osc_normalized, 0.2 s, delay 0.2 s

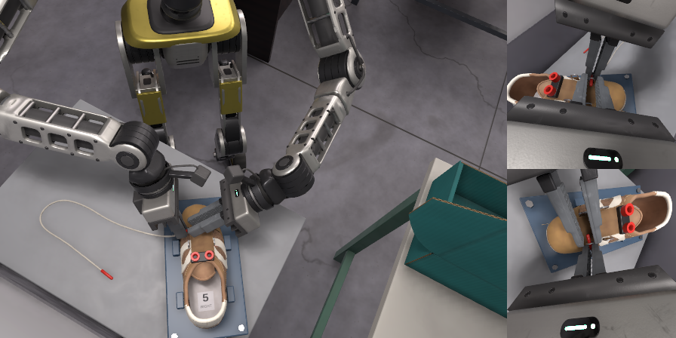R 519 -84 924, 44 20 -88, 90 -9 43, 5. L 519 -54 933, 13 -87 -47, -90 10 -42, 16. Base. Camera 728 -59 1647, -38 18 -91, 22 97 9

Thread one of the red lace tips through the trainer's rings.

[0.000, 0.000, 0.000, 0.000, 0.000, 0.000, 1.00, 0.000, 0.002, -0.002, 0.000, 0.000, 0.010, 1.00, 0.000, 0.000, 0.000]
